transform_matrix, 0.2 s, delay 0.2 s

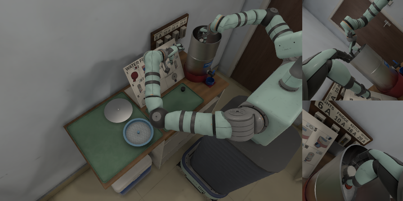R 522 -173 1121, 0 0 -100, 92 -38 0, 29, tips 13 19 105, 18 61 106, 3 61 106. L 508 60 1154, 2 -57 -82, -3 82 -57, 81, tips 13 11 103, 18 -89 104, 4 -89 105. Base. Camera 31 680 1870, 41 -37 -83, -67 -75 0
right matrix: 0.383 0.924 -0.003 0.522 0.924 -0.383 -0.002 -0.173 -0.003 -0.002 -1.000 1.121; gripper: 0.029; thumb: 0.013 0.019 0.105; index: 0.018 0.061 0.106; middle: 0.003 0.061 0.106
left matrix: -0.999 -0.031 0.024 0.508 -0.040 0.819 -0.572 0.060 -0.002 -0.573 -0.820 1.154; gripper: 0.081; thumb: 0.013 0.011 0.103; index: 0.018 -0.089 0.104; middle: 0.004 -0.089 0.105
base: 0.000 0.000 0.000

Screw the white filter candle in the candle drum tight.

right matrix: -0.163 0.987 -0.001 0.522 0.987 0.163 0.003 -0.175 0.003 -0.001 -1.000 1.122; gripper: 0.034; thumb: 0.013 0.017 0.105; index: 0.018 0.062 0.106; middle: 0.003 0.063 0.106
left matrix: -0.999 -0.031 0.024 0.508 -0.039 0.820 -0.572 0.060 -0.002 -0.572 -0.820 1.154; middle: 0.003 -0.089 0.106
